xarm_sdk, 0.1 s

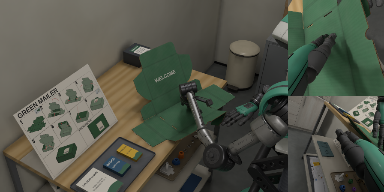R 265 -68 752, 5 43 -90, 51 76 39, 30, tips 55 104 74, 27 143 97, 4 155 101, -20 135 107, -39 121 88. L 480 73 817, 13 28 -95, -8 96 27, 30, tips 55 -104 75, 32 -143 97, -4 -153 102, -18 -145 98, -39 -121 88. Base. Camera -69 1288 1954, 43 -67 -60, -85 -53 -1
right.set_servo_cartesian([265.4, -68.5, 752.5, 156.4, -10.4, 150.8])
right.set_gripper_position(268)
right.move_thumb(55.3, 103.7, 74.4)
right.move_index(27.1, 143.3, 96.9)
right.move_middle(4.2, 154.7, 100.8)
right.move_ring(-19.5, 135.5, 106.6)
right.move_little(-39.4, 120.5, 88.3)
left.set_servo_cartesian([480.3, 73.2, 816.6, 164.0, 8.6, -177.6])
left.set_gripper_position(262)
left.move_thumb(55.1, -103.6, 74.8)
left.move_index(32.1, -143.2, 96.9)
left.move_middle(-4.0, -153.0, 101.7)
left.move_ring(-17.6, -144.9, 97.6)
left.move_little(-39.5, -120.6, 88.2)
base.move(0.0, 0.0, 0.0)

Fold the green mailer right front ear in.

right.set_servo_cartesian([271.1, -66.4, 776.1, 157.3, -9.8, 150.1])
right.set_gripper_position(269)
right.move_index(27.2, 143.4, 96.8)
right.move_middle(3.9, 154.3, 101.5)
right.move_ring(-15.5, 146.5, 95.6)
right.move_little(-40.0, 123.0, 85.1)
left.set_servo_cartesian([475.9, 75.7, 802.2, 158.7, 6.5, -179.4])
left.set_gripper_position(128)
left.move_thumb(55.1, -103.6, 74.7)
left.move_index(33.1, -143.0, 97.1)
left.move_middle(14.0, -140.0, 114.7)
left.move_ring(-17.5, -144.7, 97.9)
left.move_little(-40.2, -122.5, 85.3)
base.move(0.0, 0.1, 0.0)
